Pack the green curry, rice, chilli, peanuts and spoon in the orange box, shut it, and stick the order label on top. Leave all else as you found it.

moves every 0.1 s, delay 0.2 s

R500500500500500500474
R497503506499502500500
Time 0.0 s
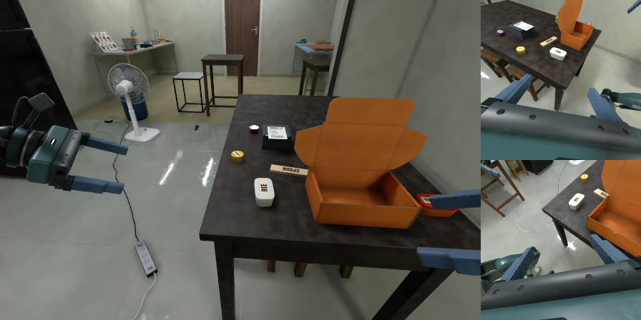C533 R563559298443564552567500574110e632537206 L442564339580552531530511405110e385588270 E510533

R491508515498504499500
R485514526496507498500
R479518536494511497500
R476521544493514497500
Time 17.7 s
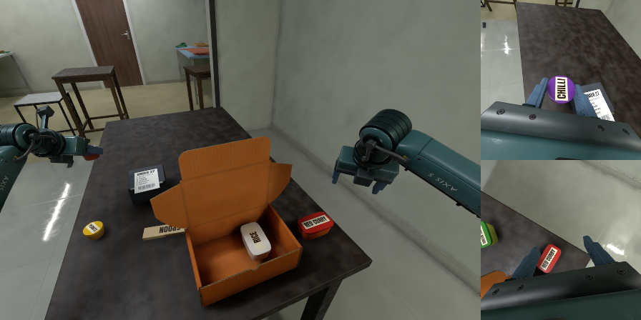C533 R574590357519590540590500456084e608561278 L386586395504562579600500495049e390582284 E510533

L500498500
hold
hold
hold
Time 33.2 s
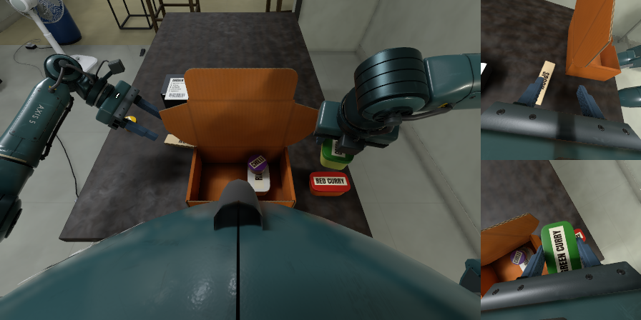C555 R546587319517591539596494472057e611530292 L450607353573567488488496401066e400581285 E500555

R490502498500498501500 L506513512503503502500
hold
L500501501
hold
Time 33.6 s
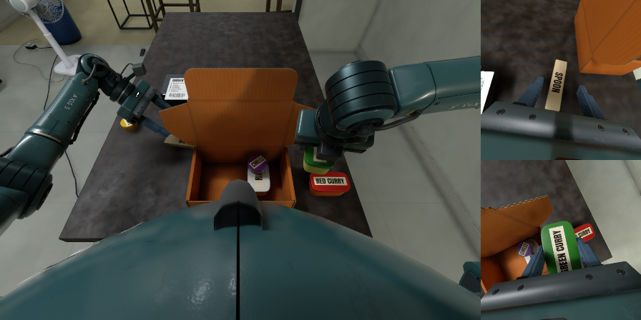C555 R541589319515591539597494476057e607530296 L453613359571569486481500402066e406579292 E500555

L500502500
L503506500
L507513500
L512524500
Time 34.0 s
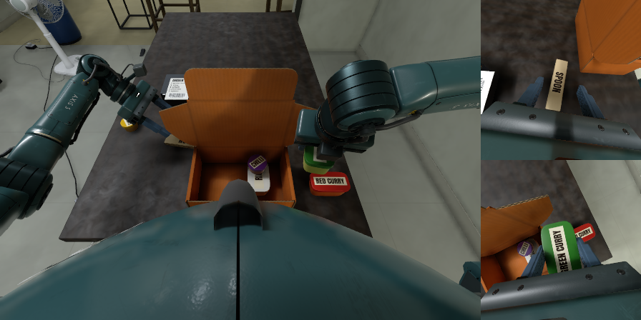C555 R541588319515591539597494476057e607530296 L453614359571570487482500402066e406580292 E500555

L515531499
L515532498
L513527498
L509519498
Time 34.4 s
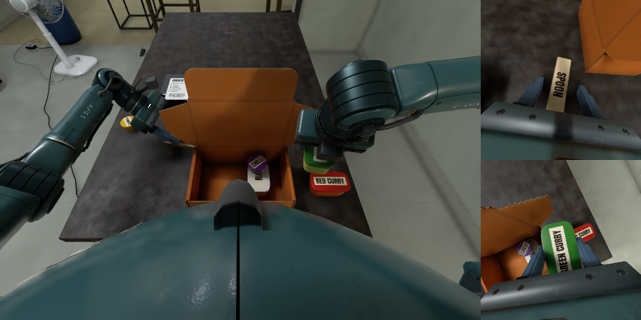C555 R541588319515591539597494476057e607530296 L459625359571569487481500402066e411583292 E500555

L505511499
L502504500
hold
hold
